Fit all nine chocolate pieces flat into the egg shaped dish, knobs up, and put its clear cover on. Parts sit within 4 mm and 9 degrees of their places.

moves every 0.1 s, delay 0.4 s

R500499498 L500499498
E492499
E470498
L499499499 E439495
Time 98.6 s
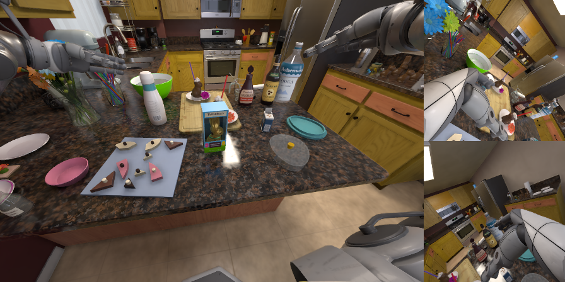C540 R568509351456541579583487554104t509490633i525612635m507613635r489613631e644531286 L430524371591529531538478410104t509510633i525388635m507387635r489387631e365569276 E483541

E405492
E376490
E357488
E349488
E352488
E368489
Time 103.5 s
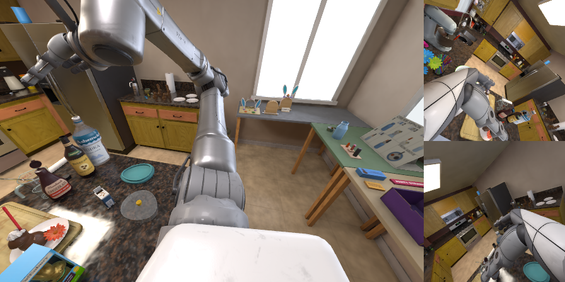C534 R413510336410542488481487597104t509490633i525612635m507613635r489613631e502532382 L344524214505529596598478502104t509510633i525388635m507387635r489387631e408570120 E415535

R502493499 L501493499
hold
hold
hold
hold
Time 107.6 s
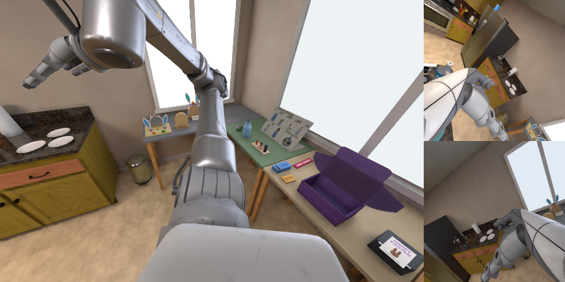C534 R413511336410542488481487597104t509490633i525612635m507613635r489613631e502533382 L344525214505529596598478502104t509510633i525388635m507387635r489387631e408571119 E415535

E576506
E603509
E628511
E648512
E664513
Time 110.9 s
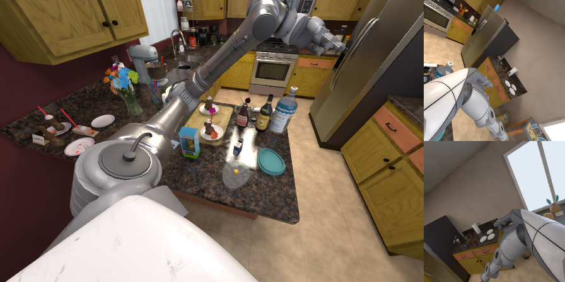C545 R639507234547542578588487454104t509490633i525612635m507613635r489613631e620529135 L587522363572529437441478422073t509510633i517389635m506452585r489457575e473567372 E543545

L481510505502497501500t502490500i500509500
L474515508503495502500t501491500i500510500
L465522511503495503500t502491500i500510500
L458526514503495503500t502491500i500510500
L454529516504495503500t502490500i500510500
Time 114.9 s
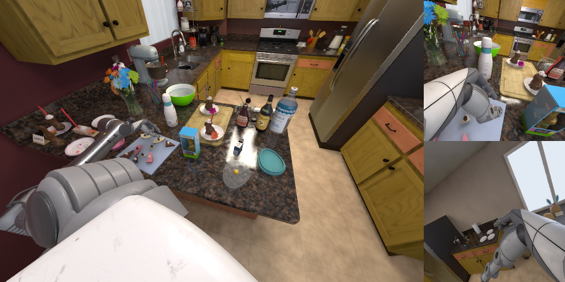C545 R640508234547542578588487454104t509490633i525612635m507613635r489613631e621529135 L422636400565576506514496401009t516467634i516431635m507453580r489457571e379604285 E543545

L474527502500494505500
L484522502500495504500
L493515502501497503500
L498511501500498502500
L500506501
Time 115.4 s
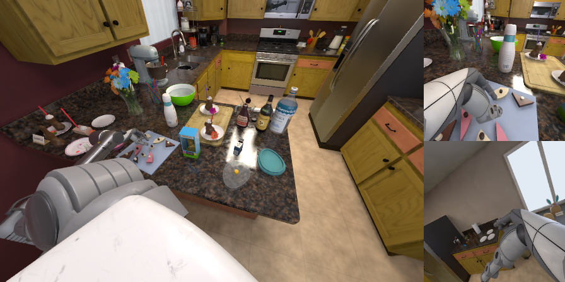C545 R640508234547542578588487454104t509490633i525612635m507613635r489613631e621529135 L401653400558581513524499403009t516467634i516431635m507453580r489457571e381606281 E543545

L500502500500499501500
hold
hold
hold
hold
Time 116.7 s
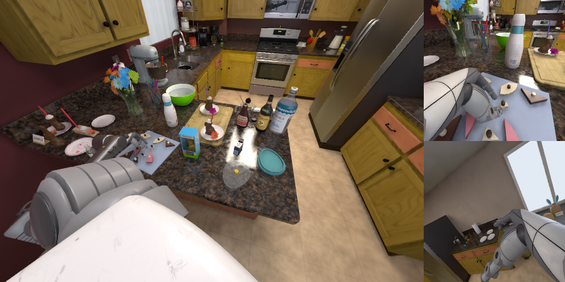C545 R640508234547542578588487454104t509490633i525612635m507613635r489613631e621529135 L398659402554583516529500404009t516467634i516431635m507453580r489457571e383610281 E543545

L505500504
L511502509
L512507510
L510512508
L506513504
L502510501
L500505499
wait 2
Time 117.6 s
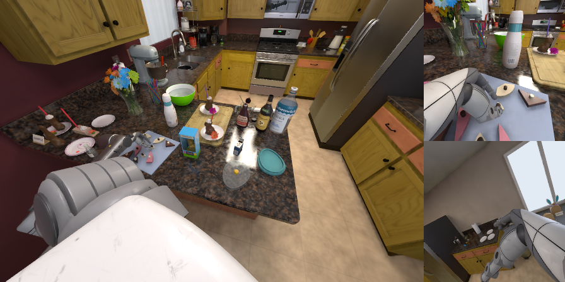C545 R640508234547542578588487454104t509490633i525612635m507613635r489613631e621529135 L402662405554583516529500404009t516467634i516431635m507453580r489457571e386612285 E543545

Lt500500501
Lt500496501i500503501
hold
Lt501494500i501504500
Lt501494500i501506500
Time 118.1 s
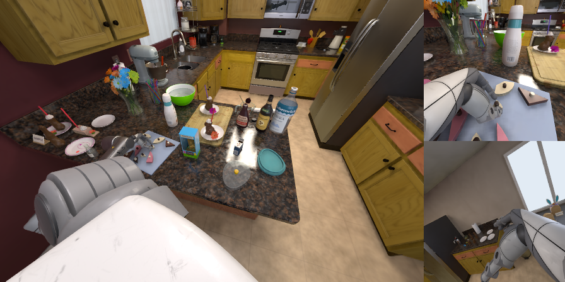C545 R640508234547542578588487454104t509490633i525612635m507613635r489613631e621529135 L403665406554583516529500404009t516468634i516431635m507453580r489457571e387614286 E543545

Lt501494500i501506500
Lt500498499i500502499
Lt500495498i500505498m500500498r500500498
Lm500500497r500500497
Lt501493498i501506498m500500496r500500497
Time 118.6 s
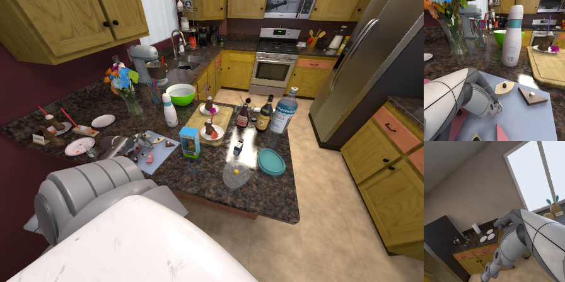C545 R640508234547542578588487454104t509490633i525612635m507613635r489613631e621529135 L403665406554583516529500404001t516461635i517436636m507453580r489457571e387614286 E543545

Lt501494499m500500497r500500497
Lm500500497r500499497
hold
hold
L500496499
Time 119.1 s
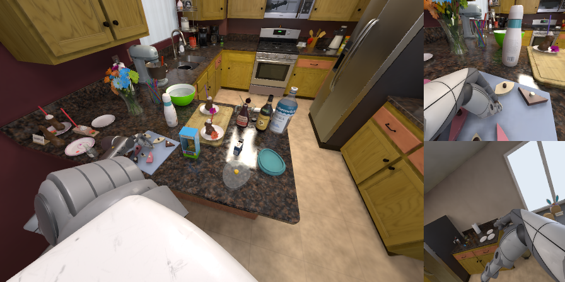C545 R640508234547542578588487454104t509490633i525612635m507613635r489613631e621529135 L403665406554583516529500404000t517461634i517437636m507453577r489457568e387614286 E543545

L500491499
L501485500
L504479500
L510469502
L517460504
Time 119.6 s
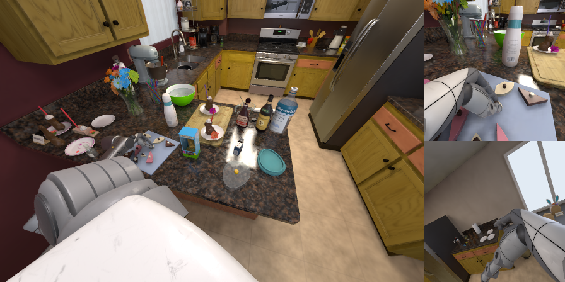C545 R640508234547542578588487454104t509490633i525612635m507613635r489613631e621529135 L403664406554583516529500404000t517461635i517437635m507452575r489456566e387614286 E543545

L525456506
L532456507
L537457509
L539459510
L541462510500499500500
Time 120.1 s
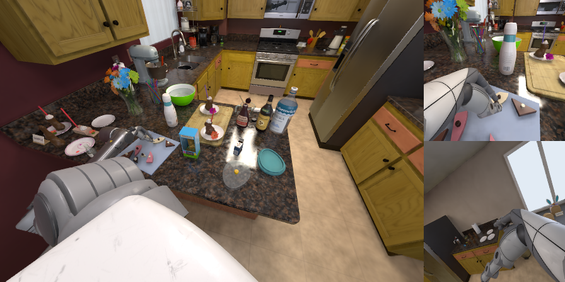C545 R640508234547542578588487454104t509490633i525612635m507613635r489613631e621529135 L408649407553583516529500404000t517461635i517437635m507452575r489456566e385611286 E543545

L542463510500498499500
L542464510500497499500
L542464510500496500500
L542463510500496500500
L542464509500496500500
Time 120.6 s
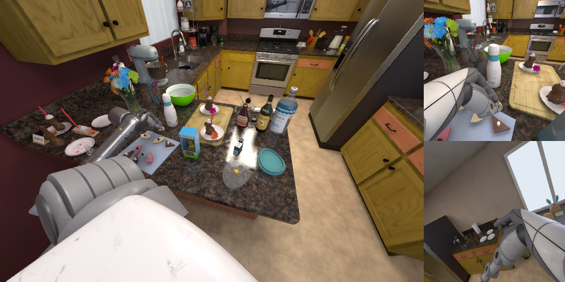C545 R640508234547542578588487454104t509490633i525612635m507613635r489613631e621529135 L428629412553583517530500405000t517461635i517437635m507452575r489456566e386610295 E543545

L544465508501496500500
L545467508501496499500
L547470507500496499500
L549473506500496500500
L551477504500496500500
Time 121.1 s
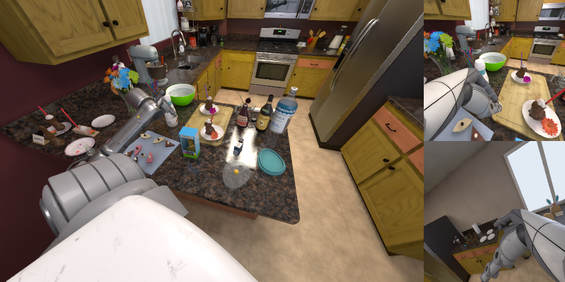C545 R640508234547542578588487454104t509490633i525612635m507613635r489613631e621529135 L450610418552583520537500407000t517461635i517437635m507452575r489456566e392609312 E543545

L552481502500497500500
L553486499500497500500
L555491497500496500500
L555498495500496499500
L555503494500496499500t500494498i501505499m500500499e544501524
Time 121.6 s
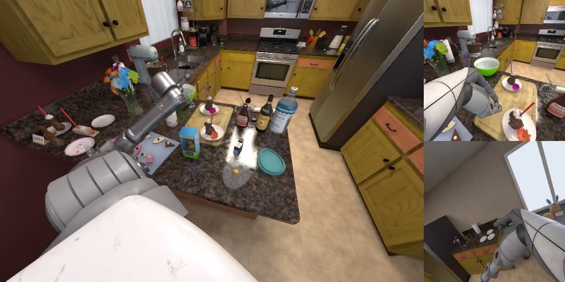C545 R640508234547542578588487454104t509490633i525612635m507613635r489613631e621529135 L476597422550583525544500410000t517461635i517437635m507452575r489456566e405605333 E543545

L554508492500496499500
L553512490500496500500t500494498
L552517488500496500500
L550520487500496500500
L548524486500496499500e542512500
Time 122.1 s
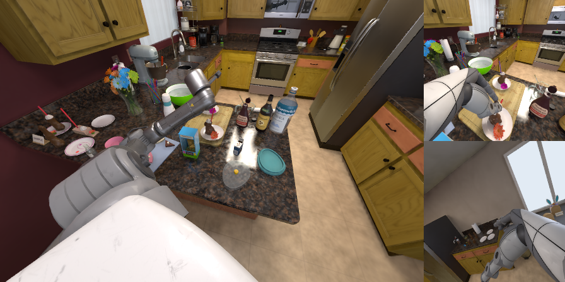C545 R639507234547542578588487454104t509490633i525612635m507613635r489613631e620529135 L504595420548583529551500414000t517461635i517437636m507452574r489456566e426604349 E543545

L546527485500496499500e540512497
L544529485500496500500e539513494
L543530484500496500500e539513492
L542532484500496500500e538512490
L542532484500496499500e538512488
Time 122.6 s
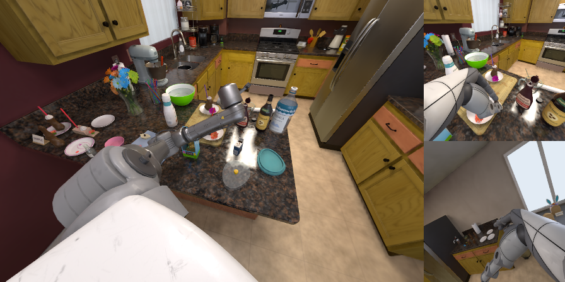C545 R639507234547542578588487454104t509490633i525612635m507613635r489613631e620529135 L531606414546583532558500418000t517460635i517437636m507452574r489456566e449610353 E543545

L542532484500496499500e539510486
L542532484500496500500e539508486
L542532484500496500500e539506485
L541532484500496499500e540505484
L540532485500496499500e540503482
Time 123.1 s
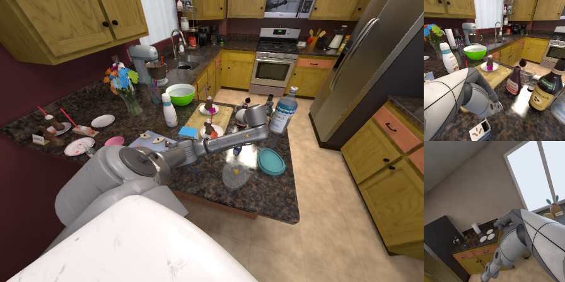C545 R639507234547542578588487454104t509490633i525612635m507613635r489613631e620529135 L554622406543583536564500423000t517460635i517437636m507452574r489456566e469616348 E543545

L539534485500496500500e540501481
L536533486500496500500e538498482
L530532488500496499500e534497483
L520526492500497499500
L512520495500497499500
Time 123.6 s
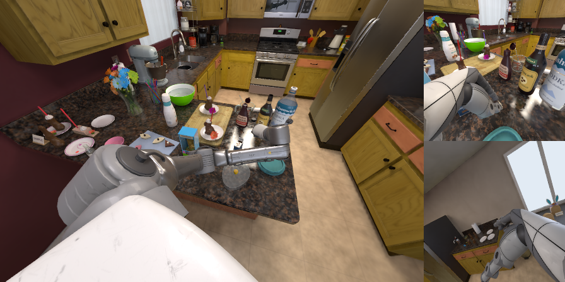C545 R639507234547542578588487454104t509490633i525612635m507613635r489613631e620529135 L576640399540583539570500428000t517460635i517437636m507452574r489456566e489619340 E543545

L505515497
L501511498
L499505500
hold
hold
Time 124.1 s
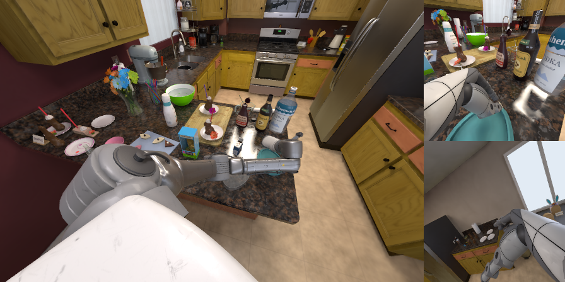C545 R639508234547542578588487454104t509490633i525612635m507613635r489613631e619529135 L589654394538583542574500433000t517460635i517437636m507452574r489456566e504619332 E543545

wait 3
L497499500
hold
L497499500
hold
hold
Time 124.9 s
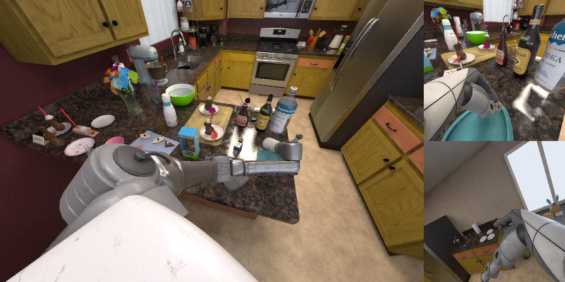C545 R639508234547542578588487454104t509490633i525612635m507613635r489613631e620529135 L589656394538583542574500433000t517460635i517437636m507452574r489456566e506619330 E543545

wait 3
L499500501
L500501501
L501502501
L501502500499500500500
L500503500
L499506500
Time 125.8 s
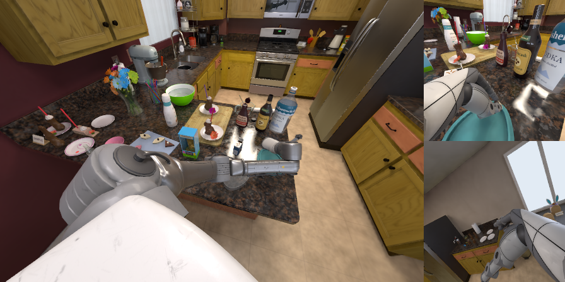C545 R639508234547542578588487454104t509490633i525612635m507613635r489613631e620529135 L589657394538583542574500433000t517460635i517437636m507452574r489456566e505619330 E543545

L498508500
L498509499
L498508500
L498507500
L498504500t500495498
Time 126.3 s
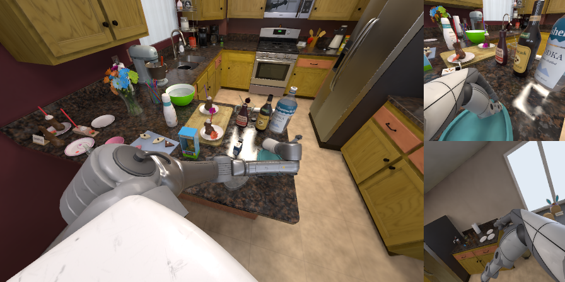C545 R639508234547542578588487454104t509490633i525612635m507613635r489613631e620529135 L590659395537583541574499433000t517460635i517437636m507452574r489456566e506619330 E543545

L499503501t500495498
Lt500495498
L498500502t500495499
L498500501
hold
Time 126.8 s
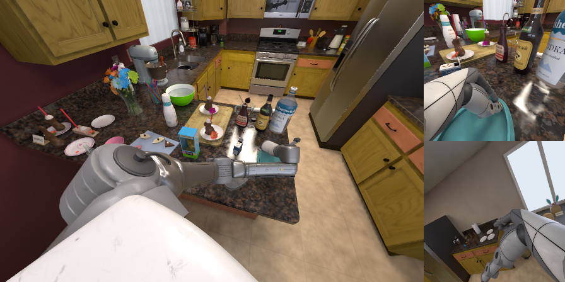C545 R639508234547542578588487454104t509490633i525612635m507613635r489613631e620529135 L590663394538583541574499433000t517460635i517437636m507452574r489456566e507619329 E543545

hold
hold
Lt500497499i500503499
L498498500t500500499i500501500
Lt500501500i500499500
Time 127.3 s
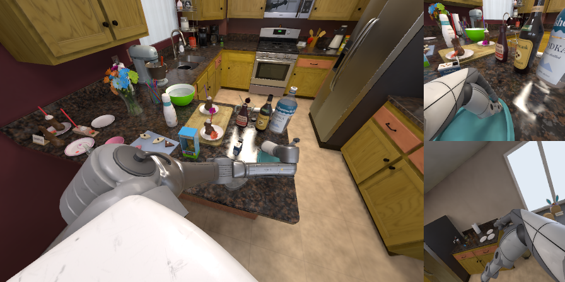C545 R639508234547542578588487454104t509490633i525612635m507613635r489613631e620529135 L590664395538583541574499433000t517461635i517437636m507452574r489456566e507619329 E543545

hold
Lt500501500i500499500
Lt500501500i500498500
Lt499505500i499495500
Lt499505500m500500502r500501503
Lr500501504
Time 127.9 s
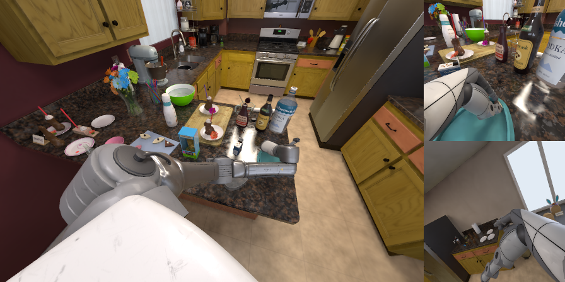C545 R639508234547542578588487454104t509490633i525612635m507613635r489613631e620529135 L590664395538583541574499433002t516463635i517436636m507452574r489456566e507619329 E543545

Lm500500502r500501504
Lm500500502
Lm500500502r500500502
Lm500500502
L499498500m500500502
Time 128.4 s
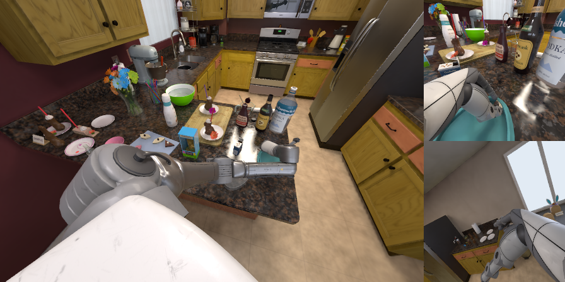C545 R639508234547542578588487454104t509490633i525612635m507613635r489613631e620529135 L590664395538583541574499433010t516468635i517431636m507452575r489456568e507619329 E543545

L499497500m500500502
hold
L498495499m500500501
L497491499
L494487496
L490483492e492502505
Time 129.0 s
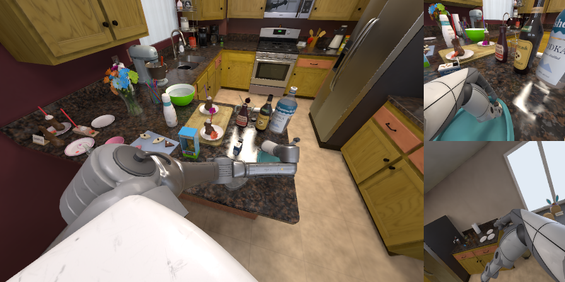C545 R639508234547542578588487454104t509490633i525612635m507613635r489613631e620529135 L590663395538583541574499433010t515468635i517431636m507453579r489457571e507619329 E543545

L482480484e483507504
L472479475e475514500
L463481468e468520495
L459485464
L457489464e469526476
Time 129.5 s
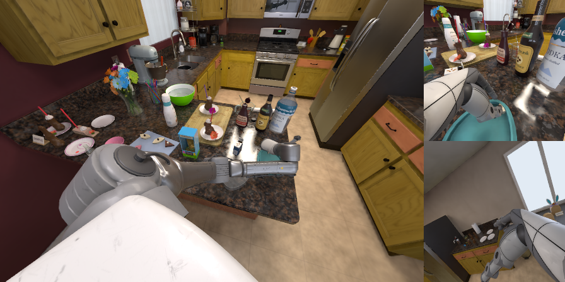C545 R639508234547542578588487454104t509490633i525612635m507613635r489613631e619529135 L587657393538583541574499433010t515468635i517431636m507453580r489457571e504620330 E543545

L454492466e471529465
L451495471e469529461
L447497477e464524466
L444498483e461519468
L442499488e460516468
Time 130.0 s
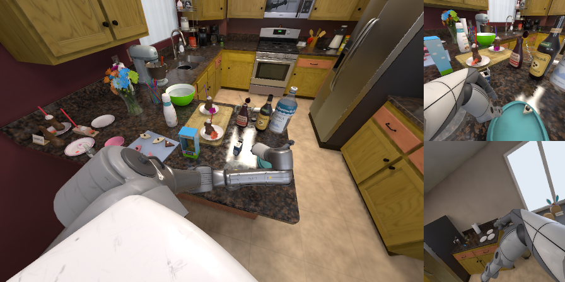C545 R639508234547542578588487454104t509490633i525612635m507613635r489613631e620529135 L568649376538583541574499433010t515468635i517431636m507453580r489457571e487631325 E543545

L442500492e462515464
L442500494501498501500e461511467
L442501496501497501500e463507465
L442501499500496500500e463504467
L441501500500496500500e467503464
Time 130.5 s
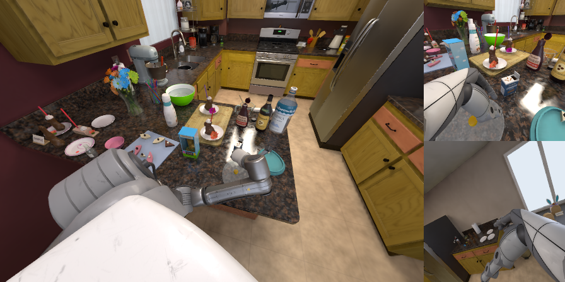C545 R639508234547542578588487454104t509490633i525612635m507613635r489613631e620529135 L541648366538583540574499433010t515468635i517431636m507453580r489457571e468643308 E543545

L441501502501496500500e465500469
L442502503501496501500e461496477
L442502504500496501500e458492483
L442502505500496500500e457489484
L442502505500496500500e457487483
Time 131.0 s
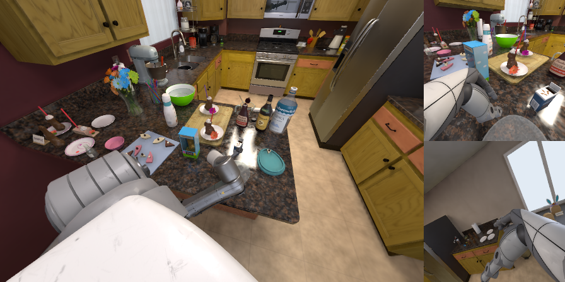C545 R639508234547542578588487454104t509490633i525612635m507613635r489613631e620529136 L511648365536583542577499436010t515468635i517431636m507453580r489457571e448646290 E543545

L443502506500496500500e459485483
L443502506501496501500e460483483
L443502506501496501500e462481482
L442503506500496500500e464480481
L442502507500496500500e466478482
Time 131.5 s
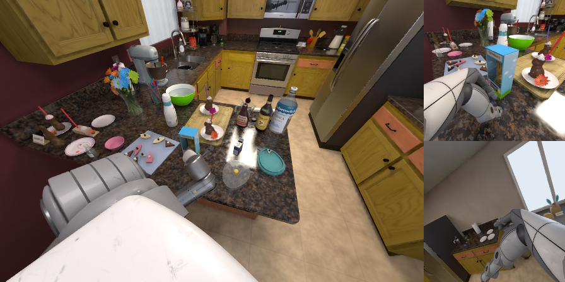C545 R640508234547542578588487454104t509490633i525612635m507613635r489613631e620529135 L481649368533583545581499441010t515468635i517431636m507453580r489457571e426642279 E543545

L443502507500496500500e469478482
L443502507501496501500e471477482
L443502506501496501500e474477483
L443502506500496500500e476477484
L443502507500496500500e479478486
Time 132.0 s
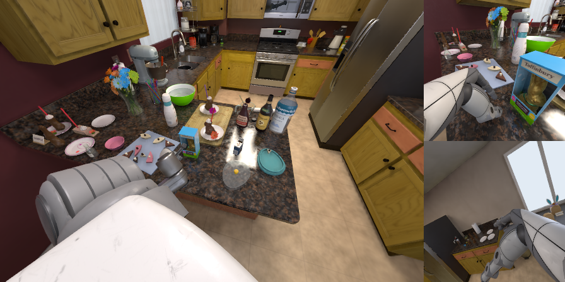C545 R640507234547542578588487454104t509490633i525612635m507613635r489613631e620529136 L452650372530583547585499447010t515468635i517431636m507453580r489457571e406632270 E543545

L442503507501496501500e481479488
L443504507501496501500e483481490
L446506508500496500500e486484494
L450507509500496500500e490488498
L459509509500496501500e495493500
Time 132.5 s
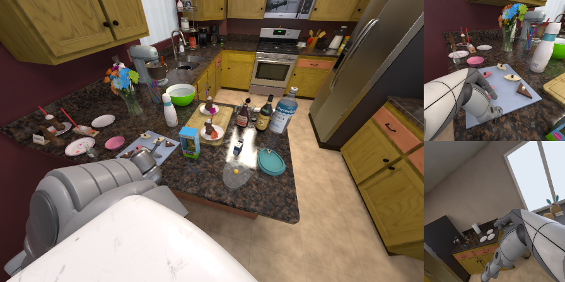C545 R640508234547542578588487454104t509490633i525612635m507613635r489613631e621529136 L422652376527583549588499452010t515468635i517431636m507453580r489457571e392619261 E543545

L470511508500496501500e499499503
L482510507e502503504
L491510505500498500500e503505504
L497507503e503504503
L499503501e502503502
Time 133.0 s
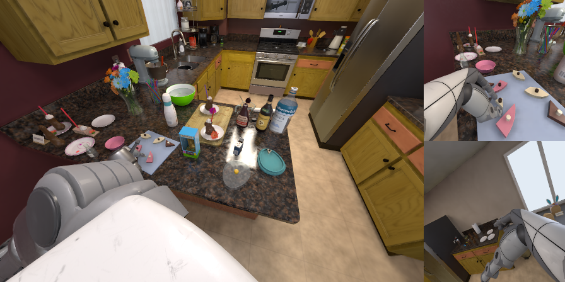C545 R640507234547541578588487454104t509490633i525612635m507613635r489613631e621529136 L397655380524583550591500458010t515468635i517431636m507453580r489457571e385611259 E543545

Le501501501
L500500500
hold
hold
hold
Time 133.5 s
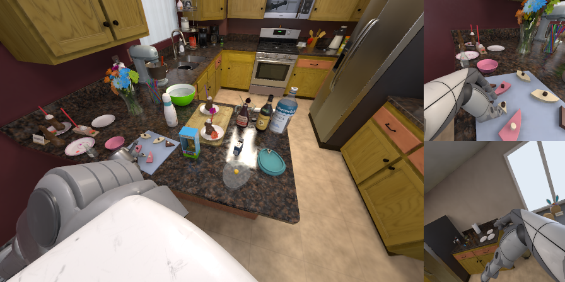C545 R640507234547542578588487454104t509490633i525612635m507613635r489613631e621529136 L393659382523583551592500460010t515468635i517431636m507453580r489457571e386612260 E543545

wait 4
L501500500
hold
hold
hold
L500501506
L500503513
L501508515
L500513512e505507511
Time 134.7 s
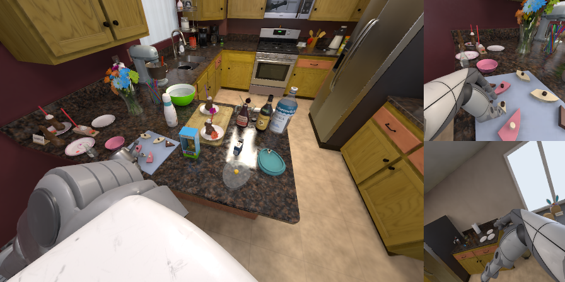C545 R640508234547542578588487454104t509490633i525612635m507613635r489613631e621529136 L394659382523583551592500460010t515468635i517431636m507453580r489457571e386613260 E543545

L500513507e505507506
L500510502e504505502
L500505499e503503500
Le501501499
hold
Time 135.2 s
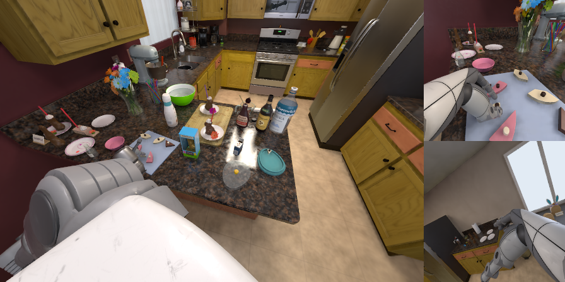C545 R640508234547542578588487454104t509490633i525612635m507613635r489613631e621529135 L394663388523583551592500460010t515468635i517431636m507453580r489457571e388615265 E543545

Lt500497500i500504500
Lt501494500i501507500
Li501508500
Lt501495500i501508500
Lt501495500
Lt500497499i500505498
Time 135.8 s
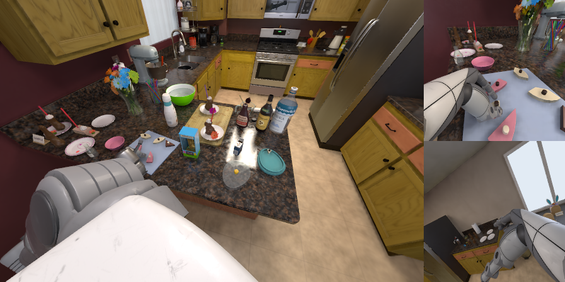C545 R640507234547542578588487454104t509490633i525612635m507613635r489613631e621529136 L394665388523583551592500460009t516467635i516431636m507453580r489457571e389617266 E543545

Lt501495498i501507497m500500498r500500497
Lm500500496
Li501505498r500500497
Lm500500497r500499497
hold
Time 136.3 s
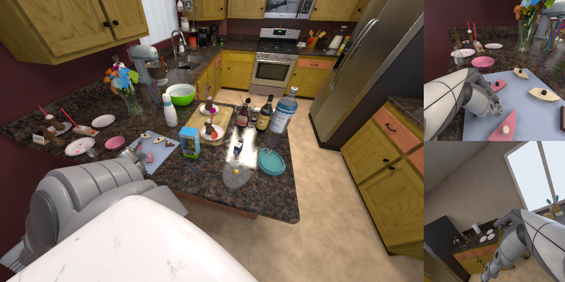C545 R640507234547542578588487454104t509490633i525612635m507613635r489613631e621529136 L394665388523583551592500460001t516463635i517438637m507453580r489457571e389617266 E543545

hold
L500496499
L500491499
L503485499
L507480498e494493500
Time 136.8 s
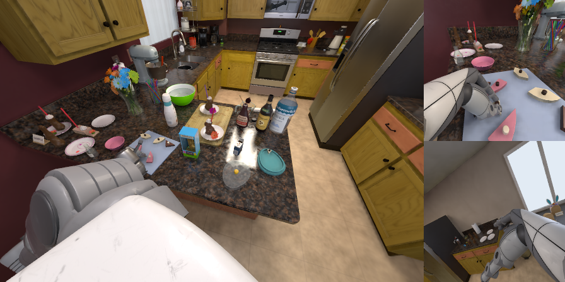C545 R640507234547542578588487454104t509490633i525612635m507613635r489613631e621529136 L394665388523583551592500460001t516463634i517439636m507452575r489456566e389617266 E543545

L519474494e495494500
L531471491500501500500e498498501
L543475488500502500500e502503501
L551481487500504500500e506507503
L555488486500506500500e509511503
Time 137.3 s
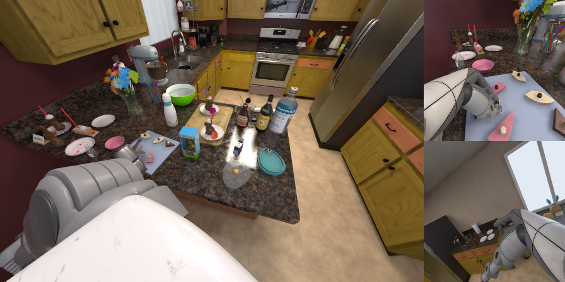C545 R640507234547542578588487454104t509490633i525612635m507613635r489613631e621529135 L397658388523583551592500460001t516463634i517439636m507452575r489456566e387615266 E543545

L556492485500507500500e512513504
L555495485500508500500e513514505
L555496485500508499500e515515508
L556497485500508499500e517516510
L556497485500508499500e519517512
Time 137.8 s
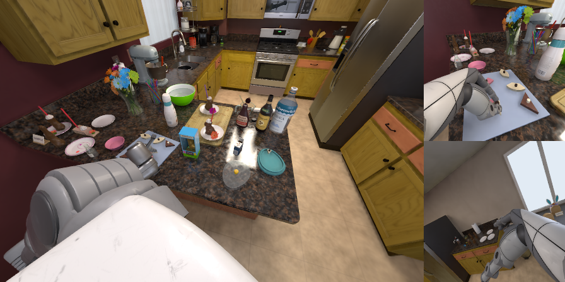C545 R640508234547542578588487454104t509490633i525612635m507613635r489613631e621529136 L421648381525583550589501454001t516463634i517439636m507452575r489456566e389617267 E543545

L556497485499508499500e522518514
L556497486499508500500e525519515
L556496486500508500500e527519517
L556497486500508499500e530520517
L556497486499508499500e533520518
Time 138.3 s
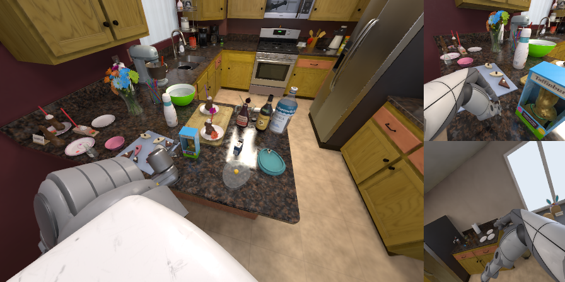C545 R640507234547542578588487454104t509490633i525612635m507613635r489613631e620528136 L450646373531583547582501443001t516463634i517439636m507452575r489456566e397625271 E543545

L556496488499508499500e536518519
L556497489500508499500e538516519
L556498490500507499500e540516520
L556498491500507500500e542514520
L556497494500508500500e543512520
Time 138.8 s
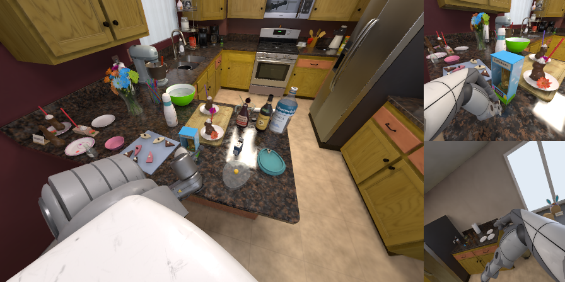C545 R640507234547542578588487454104t509490633i525612635m507613635r489613631e620528136 L479644366537583541574501433001t516463634i517439636m507452575r489456566e412636279 E543545

L557498496499508499500e543509520
L556499498499508499500e544507520
L556499501500508499500e543504519
L555500504500508500500e542502520
L554501508500507499500e541499521
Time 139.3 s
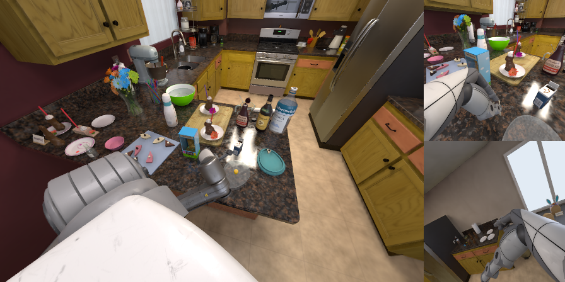C545 R640508234547542578588487454104t509490633i525612635m507613635r489613631e620529136 L509643361542583537565501424001t516463634i517439636m507452575r489456566e433643289 E543545

L554502513500507499500e540496522
L552502519500508499500e538493523
L550504524500508500500e534491525
L546505530500507499500e531489527
L543506535500507499500e528486528
